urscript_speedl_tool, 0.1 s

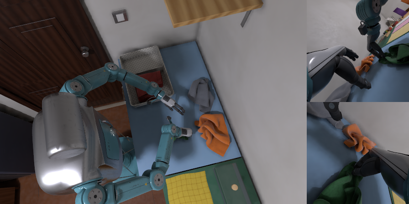R 119 1224 253, 0 100 1, 100 0 -3, 0, tips 15 38 126, 20 53 126, 4 51 126. L 71 1157 393, 52 77 -37, -62 64 46, 90, tips 15 6 124, 21 -99 126, 4 -99 125. Base. Camera 2044, -7 93 37, 100 7 0

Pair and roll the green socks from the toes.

speedl(in_tool([0.007, -0.010, -0.108, 0.00, 0.00, 0.00]), a=5) # right
rq_move(255) # right
set_thumb([0.000, 0.000, 0.000]) # right
set_index([0.000, 0.000, 0.000]) # right
set_middle([0.000, 0.000, 0.000]) # right
speedl(in_tool([0.000, 0.000, 0.000, 0.00, 0.00, 0.00]), a=5) # left
rq_move(16) # left
set_thumb([0.000, 0.000, 0.000]) # left
set_index([0.000, 0.000, 0.000]) # left
set_middle([0.000, 0.000, 0.000]) # left
set_base([0.000, 0.000, 0.00])
